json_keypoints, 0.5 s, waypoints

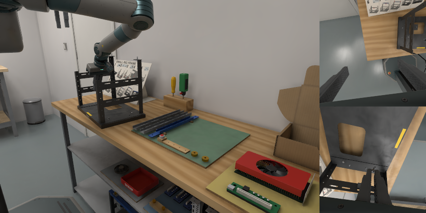R 477 36 949, 3 49 -87, -100 6 0, 8. L 473 400 1306, 0 0 -100, 0 -100 0, 128. Base. Camera -76 -1058 1219, 67 68 -31, 71 -70 0
{"right": {"points": [473.4, -22.8, 1053.1, 490.4, 35.6, 948.7, 462.6, 37.2, 948.8]}, "left": {"points": [472.9, 399.9, 1426.3, 472.7, 326.0, 1306.3, 472.7, 474.0, 1306.4]}, "base": [0.0, 0.0, 0.000]}

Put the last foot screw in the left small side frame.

{"right": {"points": [460.1, 79.2, 970.6, 477.6, 137.2, 866.6, 457.8, 139.8, 866.5]}, "left": {"points": [472.7, 400.1, 1426.0, 472.4, 326.3, 1305.9, 472.4, 474.3, 1306.1]}, "base": [0.0, -0.2, 0.000]}
